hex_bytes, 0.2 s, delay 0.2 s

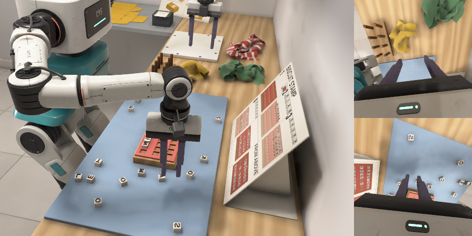R 16 581 634, 0 100 1, -100 0 6, 27. L 124 460 1261, 0 100 0, 98 0 -21, 77. Base. Camera 664, 3 55 84, 100 -5 0

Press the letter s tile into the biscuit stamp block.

A147AE8017EF80C79AC9F80080080080080080066E800800800
